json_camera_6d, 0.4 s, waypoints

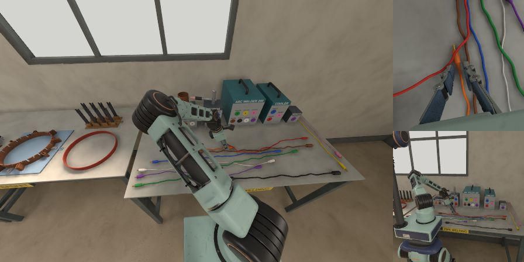R 186 93 838, 42 59 68, 12 71 -69, 23. Base. Head -4 46. Camera 1482, 0 -70 -72
{"arm": {"position": [0.186, 0.093, 0.838], "rotation": [0.898, -0.376, -0.230, 0.121, 0.711, -0.693], "gripper": 0.023}, "base": [0.000, 0.000, 0.000], "head": [-0.071, 0.802]}

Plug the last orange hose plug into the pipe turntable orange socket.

{"arm": {"position": [0.207, 0.095, 0.844], "rotation": [0.898, -0.376, -0.228, 0.122, 0.711, -0.692], "gripper": 0.023}, "base": [0.000, 0.000, 0.000], "head": [-0.068, 0.801]}
